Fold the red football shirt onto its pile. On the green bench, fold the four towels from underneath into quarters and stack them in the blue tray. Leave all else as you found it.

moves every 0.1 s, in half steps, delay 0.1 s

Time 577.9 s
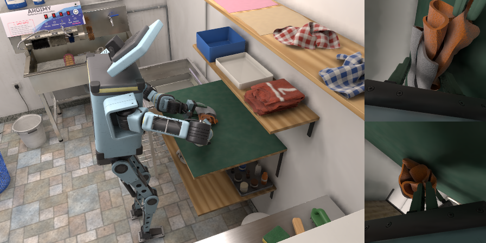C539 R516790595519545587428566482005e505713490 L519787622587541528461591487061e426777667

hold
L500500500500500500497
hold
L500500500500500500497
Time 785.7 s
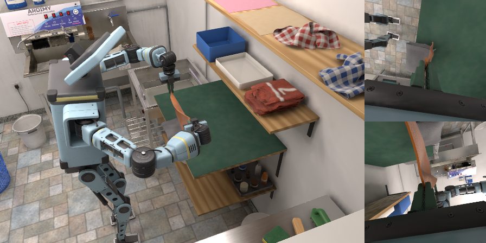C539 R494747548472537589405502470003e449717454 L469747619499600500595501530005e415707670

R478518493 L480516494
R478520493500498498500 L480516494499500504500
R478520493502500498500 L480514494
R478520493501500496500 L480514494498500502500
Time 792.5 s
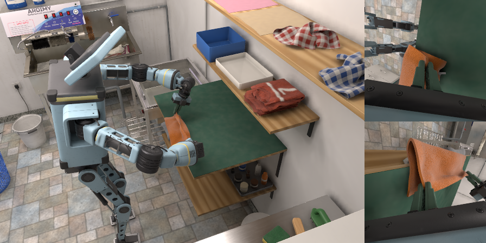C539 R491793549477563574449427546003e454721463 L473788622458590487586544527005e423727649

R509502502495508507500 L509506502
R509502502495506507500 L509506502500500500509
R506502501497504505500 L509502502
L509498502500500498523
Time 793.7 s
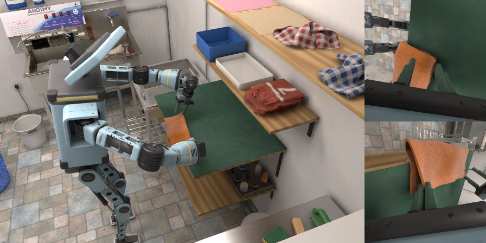C539 R493794549477564573457426552003e455721465 L480788623460591487587542527042e426725637

R502500498496502501513 L497478507505498493500
R498496500 L495466513506496488500
R495494505 L491462514505494487500
R497494503 L487462517505492487500
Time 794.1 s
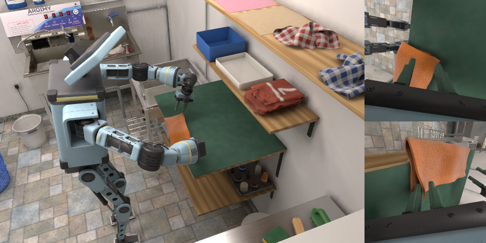C539 R493794549477566572457427553016e455720464 L479783625465593490588537529042e424723648

R500496498500500500508 L486468518506488488500
R502496489 L486474518504484491500
R504494481 L484480518505482493500
R509488475497496495500e498482492 L482484520505482493500
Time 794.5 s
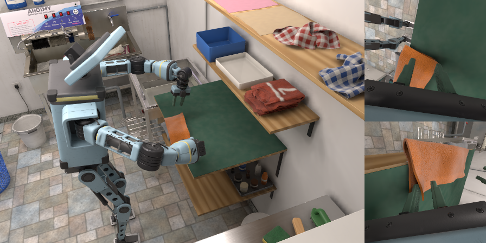C539 R492793548477566572458427553024e455719464 L476776629474596491588527538042e419721662

R512486473493492489505 L482484520505482495500
R512482473492486483500 L482484522505482495500
R509482475491480479500 L482486520505482493500
R505480485493476477500 L482484520505482493500
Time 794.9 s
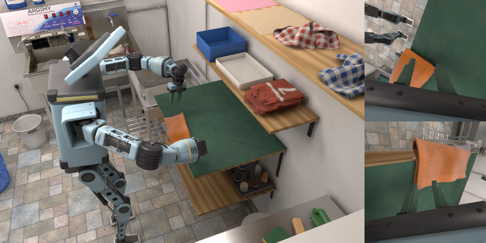C539 R494790543478570568449432553029e454715462 L473773633480598492583521551042e414719670

R502482491495476477505 L482484520505482493500
R499484496495474477500 L482484520505482493500
R498486500497474478500 L482486520505482495500
R498486502497474478500 L482484520505482495500
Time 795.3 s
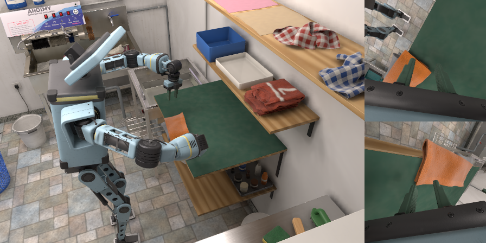C539 R495786540479576561429445545034e454711461 L469769637487599493577514563042e408718678

R498486500497474478504 L482484520505482493500
R498484502497474478500 L482484522505482493500e473484527
R498486502497474478500 L482486522505482493500
R498486502497474476500 L482484520506482492500
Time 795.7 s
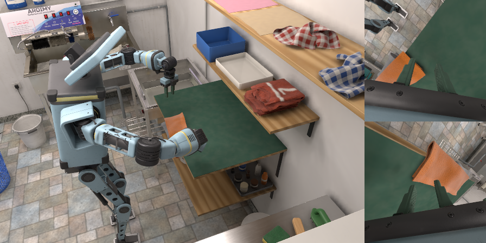C539 R495783541481581556414459530038e454708461 L465766642493600496568508573042e403716684

R498490502495474479504 L482486520505482495500
R498492502496472480500 L482486520505482495500
R497494503498470482500 L482488520505480493500
R497496503498470484500 L480492521503480493500
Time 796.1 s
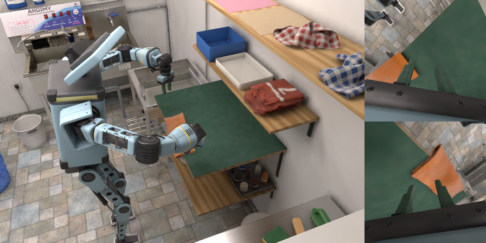C539 R494781541484585550404475512042e454706461 L461763647499600499557502582042e397714689

R495498503496470484503 L480494519499482496500
R495500505496470484500 L480496519499482496500
R497500503496470484500 L482498518499480496500
R497500503496470484500 L479500517499480496500
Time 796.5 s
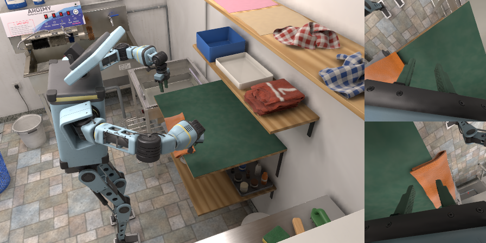C539 R494780542484588544401487490045e455705463 L457761651503600500545499589042e391713693

R497500503498470484504 L479498517500480498500
R497500505498470484500 L480498519500480498500
R497500503496470484500 L480498519499480496500
R497500503496470484500 L480498519499480496500
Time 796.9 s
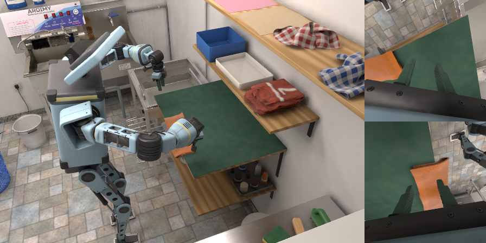C539 R493780542485591539405498468049e456705464 L452761655505600500531498595042e385713697

R497500505496470484503 L480498519499480496500
R497500505496470484500 L479498517499480496500
R497500503496468484500 L479498517499482496500
R497502503498468484500 L480498519499482496500
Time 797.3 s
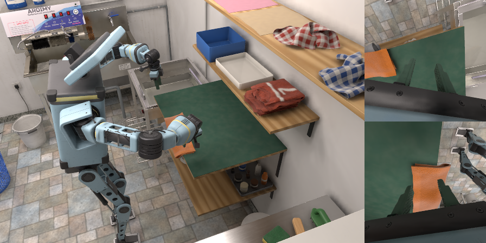C539 R492780543487593534416508447052e457704466 L448761659509600501516498599042e379713700

R497502505498470484503e504490507 L480498519499480496500
R497504505497470486500 L480498519499480496500
R497504505495468489500 L480498519499480496500
R495506503494468491500 L480498519499480496500
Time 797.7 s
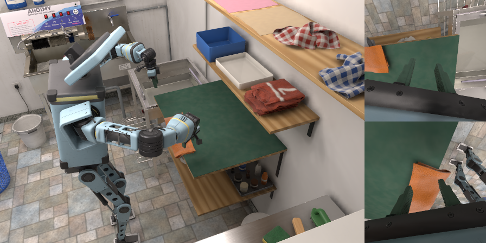C539 R492780544490595530432515429055e457703467 L443760663512599502501498600042e372713703

R495508505494468491500 L482498518499480496500
R495510505494466491500 L480498519499480496500
R495510505496466491504 L479498517499480496500
R495510505496468493500 L480498519499482496500
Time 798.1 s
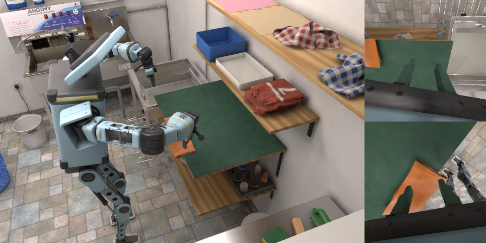C539 R491782545490597523453516413055e459703470 L439760667514599503486499599042e366713705

R495510505494468493500 L480498519499482496500
R495508505494468491500 L485500514500484498500
R495508505496466491500 L490500510502488498500
R495510505494466491500 L493500506
